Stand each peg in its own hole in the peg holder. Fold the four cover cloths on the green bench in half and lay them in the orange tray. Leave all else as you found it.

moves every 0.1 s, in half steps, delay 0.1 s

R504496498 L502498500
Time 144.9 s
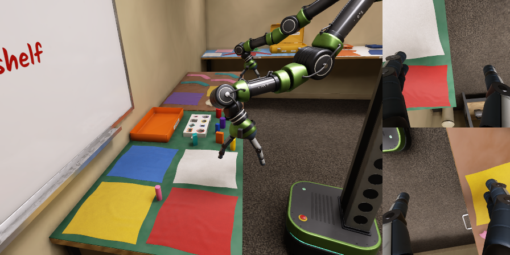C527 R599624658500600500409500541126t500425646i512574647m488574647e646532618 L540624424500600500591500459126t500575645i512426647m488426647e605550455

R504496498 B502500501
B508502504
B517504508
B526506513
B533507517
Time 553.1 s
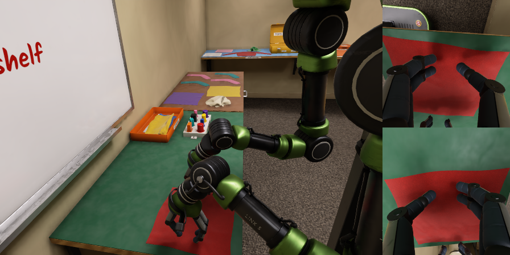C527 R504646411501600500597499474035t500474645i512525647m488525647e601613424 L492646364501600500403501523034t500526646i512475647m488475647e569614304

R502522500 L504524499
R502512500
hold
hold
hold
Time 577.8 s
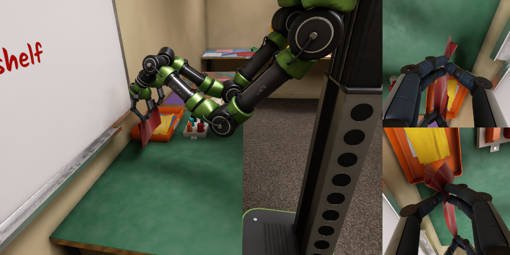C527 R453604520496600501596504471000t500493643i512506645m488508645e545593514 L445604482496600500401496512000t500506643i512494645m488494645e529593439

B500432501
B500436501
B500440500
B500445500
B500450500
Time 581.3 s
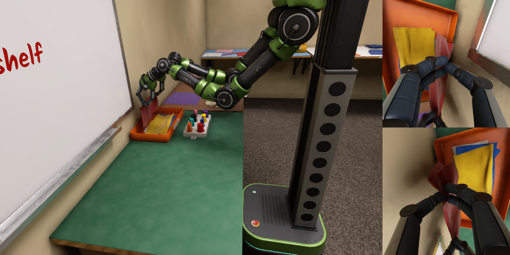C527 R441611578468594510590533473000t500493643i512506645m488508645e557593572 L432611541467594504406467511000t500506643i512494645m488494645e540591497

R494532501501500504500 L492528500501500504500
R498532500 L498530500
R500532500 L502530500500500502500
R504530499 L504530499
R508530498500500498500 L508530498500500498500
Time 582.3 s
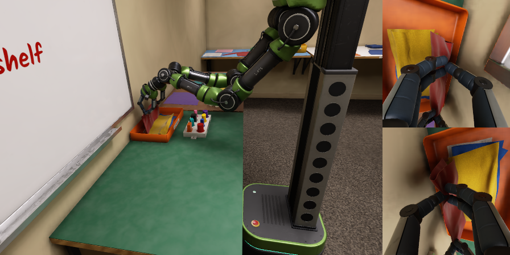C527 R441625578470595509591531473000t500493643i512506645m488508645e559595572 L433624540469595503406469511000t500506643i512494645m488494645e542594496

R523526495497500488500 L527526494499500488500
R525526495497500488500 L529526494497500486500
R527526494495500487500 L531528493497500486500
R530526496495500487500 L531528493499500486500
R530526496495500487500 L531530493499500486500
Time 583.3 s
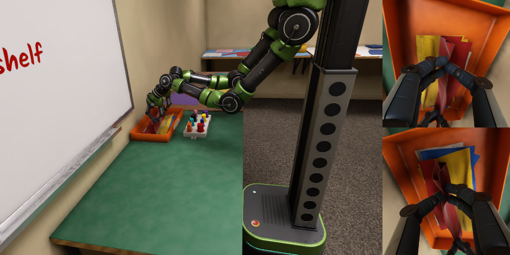C527 R452636576488599504595513472000t500493643i512506645m488508645e561596572 L445636538488599502401488512000t500506643i512494645m488494645e544596494

R524518497496498489500 L527522494497504488500
R524518497497496488500 L525520493499504488500
R522516497497496488500 L525520493499504488500
R520516496497498488500 L523520493499504488500
R516514497 L520516496
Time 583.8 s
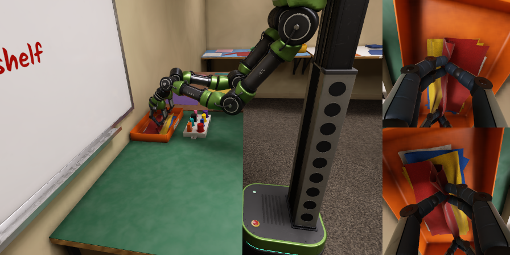C527 R456640576496600501596504474000t500493643i512506645m488508645e562596573 L450640537497600501401496514000t500506643i512494645m488494645e545597493

R514510497499498494500 L514510497499502494500
R510506498499498496500
R506500499
L502500500
L502500500
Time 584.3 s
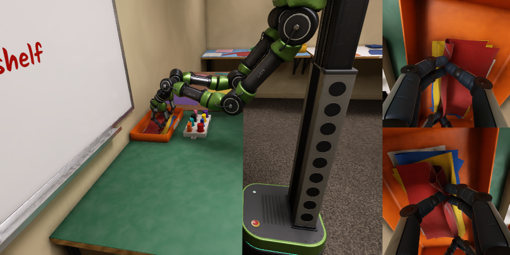C527 R458642575500600500597500475000t500493643i512506645m488508645e562596573 L452642536500600500401500515000t500506643i512494645m488494645e546597493

hold
hold
R504500499499500496500 L504500499499500496500
R506502499498500492500 L506500499498500490500
R510504498495500485500 L510504498499500484500
R514504499494500481500 L511506496498500480500
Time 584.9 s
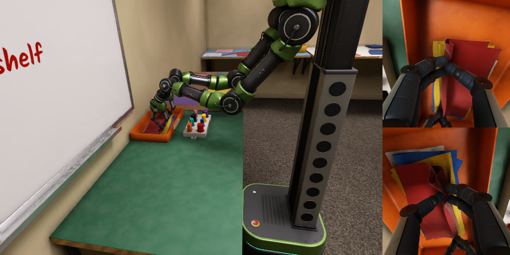C527 R459643575503600500597497475000t500493643i512506645m488508645e561596573 L453643536503600499401503515000t500506643i512494645m488494645e545597493

R516506499493500477500 L513508495497500476500
R518506498493500475500 L513506495496500474500
R514506497493500479500 L514506497497500478500
R512504497496500482500 L510504498496500482500
L508502498498500490500
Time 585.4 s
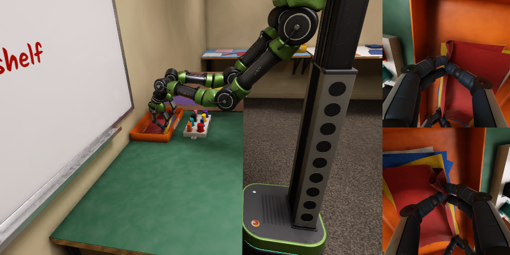C527 R462644575519598495595481475000t500493643i512506645m488508645e556592574 L455645535519598497403519515000t500506643i512494645m488494645e539592495

hold
hold
hold
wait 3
Rt500500499i500500501m500499500 Lt500499500i500499500m500499500
Rt500494501i500506501m500505501 Lt500506501i500494501m500494501
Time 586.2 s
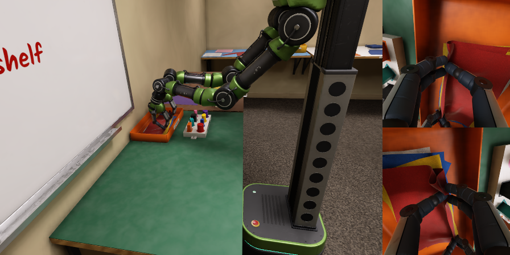C527 R462644574522597495594478475000t500493643i512506645m488508645e554590574 L456645535522597497404523515000t500506643i512494645m488494645e538591495

Rt500488502i500511501m500510501 Lt500512502i500489501m500489501
Rt500488502i500512501m500511501 Lt500513502i500489501m500489501
Li500492501m500492501
hold
hold
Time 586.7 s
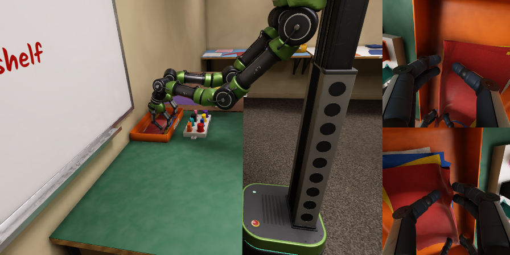C527 R462644574522597495594478475020t500481645i512518647m488518646e554590574 L456645535522597497404522515020t500519645i512482646m488482646e538591495

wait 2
R504492501500500502500 L502494498500500502500
R504486501501500504500 L500486498501500504500
R504478501501500506500 L500476498501500506500
R502472502502502508500 L498468500502500510500
R500468502503500512500 L496464501503500512500
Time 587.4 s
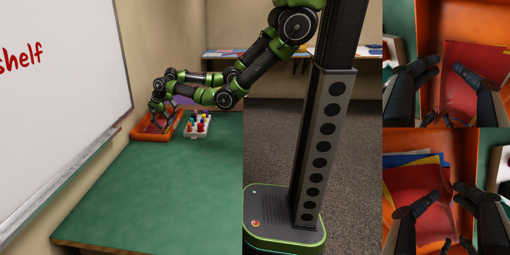C527 R463642575520598495595480475022t500480645i512519647m488519647e555591574 L455643535520598497403520515022t500520646i512481647m488481647e538591495

R498464502503500514500t500498500i500501500m500501500 L494462501501500514500t500502500i500498500m500498500
R495462505504500520500 L490460502502500518500
R491460508505500522500t500498500i500502500m500502500 L486460503503500522500i500498500
R491464508505500522500 L486464503503500522500
R493470506504500518500i500501500 L488470503504500518500
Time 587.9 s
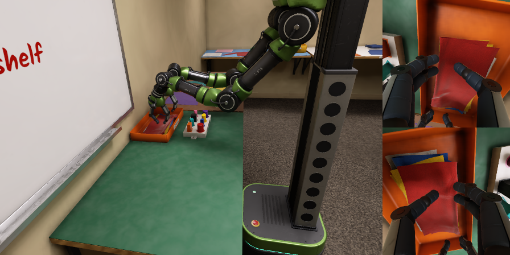C527 R461635576507600497596492474025t500478645i512520647m488520647e559594574 L453635536508600499402508515025t500522646i512480647m488480647e541594494

R497482503 L494480501
hold
L500496500500500502500
hold
hold
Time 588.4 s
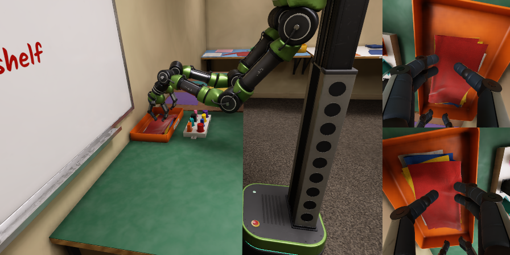C527 R460632576502600499597498474026t500478645i512521647m488521647e561596574 L451632536502600500401502515026t500522646i512479647m488479647e543595494

hold
R498504502 L498504500
R491510506 L490512502
R484520510502500500500 L478522505
R476526511 L471528508
R474532512 L467532509
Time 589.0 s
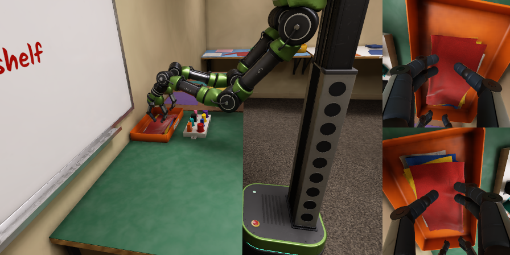C527 R458634577502600499597498474026t500478645i512521647m488521647e560595574 L449635537502600500401502515026t500522646i512479647m488479647e542594494

R474534512 L469534509
R480532510500500502500 L477534505
R487532507 L484534503498500502500
R495532503 L492532502
R498532500 L496532501
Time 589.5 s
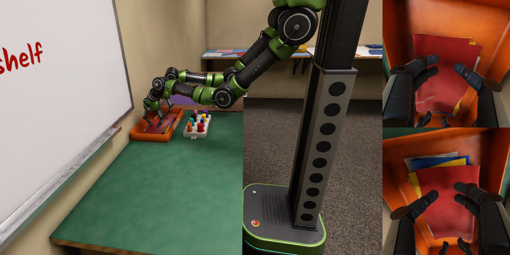C527 R453642580502600500597498474026t500478645i512521647m488521647e556592575 L443642538502600499401502515026t500522646i512479647m488479647e537590496

R500528500 L498526500
R500520500 L498522498
R500512500
hold
R502500500
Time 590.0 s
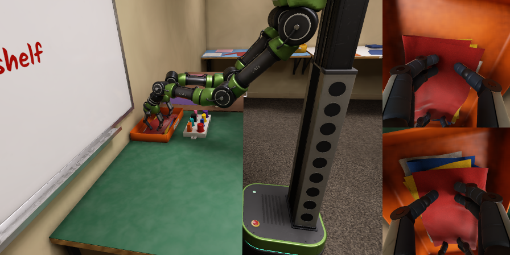C527 R453647580502600500597498474026t500478645i512521647m488521647e556592575 L442647538501600499401502516026t500522646i512479647m488479647e537589497

hold
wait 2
L502500500
R502500500
hold
L504500499
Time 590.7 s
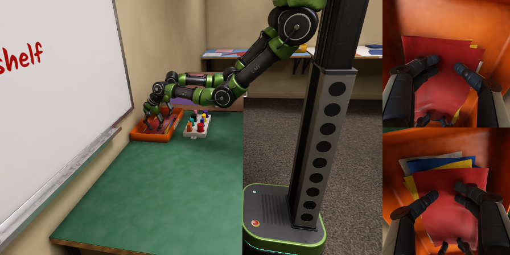C527 R453647580502600500597498474026t500478645i512521647m488521647e556592575 L442647538501600499401501515026t500522646i512479647m488479647e537589496

R502500500
L504502499
hold
R502500500
hold
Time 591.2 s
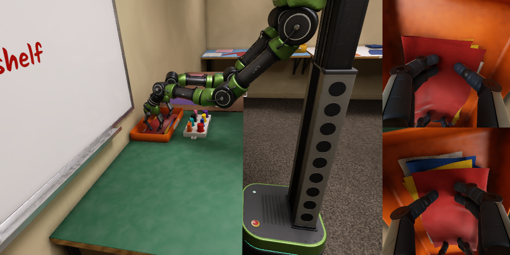C527 R453647580501600500597498474026t500478645i512521647m488521647e556592575 L443648538501600499401501515026t500522646i512479647m488479647e537589496

R504500499
L505500497500498500500
R505500497 L507500496
R505500497500498500500 L509500496
R507498496 L509500496500498500500
R507498496 L509500496
